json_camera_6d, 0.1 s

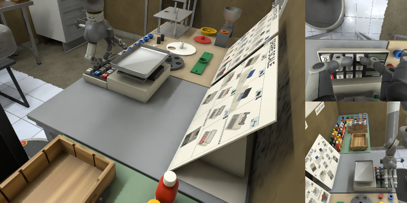R -208 -171 861, -2 72 69, 46 -61 65, 19, tips 0 -21 154, 30 125 157, 0 21 159, -30 125 157. Camera 470, 7 -77 -63
{"arm": {"position": [-0.208, -0.171, 0.861], "rotation": [-0.889, -0.329, 0.318, 0.457, -0.607, 0.650], "gripper": 0.019, "thumb": [0.000, -0.021, 0.154], "index": [0.030, 0.125, 0.157], "middle": [0.000, 0.021, 0.159], "ring": [-0.030, 0.125, 0.157]}}

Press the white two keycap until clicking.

{"arm": {"position": [-0.208, -0.160, 0.871], "rotation": [-0.890, -0.330, 0.314, 0.455, -0.614, 0.645], "gripper": 0.021, "thumb": [0.000, -0.024, 0.159], "index": [0.030, 0.125, 0.156], "middle": [0.000, 0.020, 0.160], "ring": [-0.030, 0.124, 0.157]}}
